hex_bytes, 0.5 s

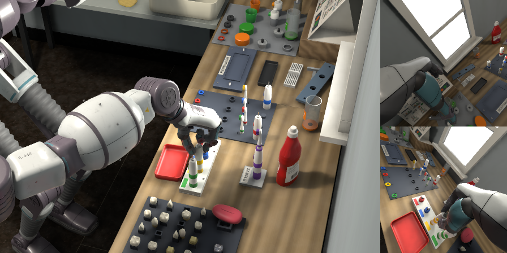R 6 1166 1166, -3 100 -1, 96 3 29, 8, tips 21 38 153, 24 76 155, 9 56 78. L 239 951 1745, 0 100 0, -83 0 55, 119, tips 21 13 152, 30 -130 154, 6 -130 154. Camera 1269, -1 68 73, 100 2 0

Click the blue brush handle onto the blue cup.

7FF7FF7E7800800800DEB7FE7C98077EF84F8008007EE894800800800800800800000800800800800800800800800800
